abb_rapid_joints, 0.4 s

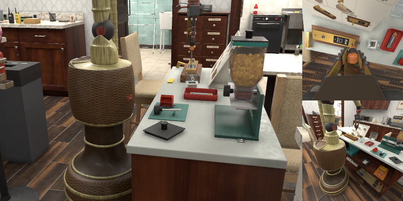R joints -24 -2 26 97 0 59 -8, 487 207 1008, 0 0 -100, 54 -84 0, 31. Torso joints 117. Base. Camera 1109 -1416 1241, -45 83 -33, 88 48 0
MoveAbsJ [-24.3,-2.3,25.8,96.7,0.0,59.4,-8.4], vmax, fine, tool0;
g_MoveTo 30.7;
Set_torso [116.7];
Set_base [0.0,0.0,0.0];

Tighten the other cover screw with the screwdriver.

MoveAbsJ [-24.4,-2.3,25.8,96.7,-0.1,59.2,-61.2], vmax, fine, tool0;
g_MoveTo 0.0;
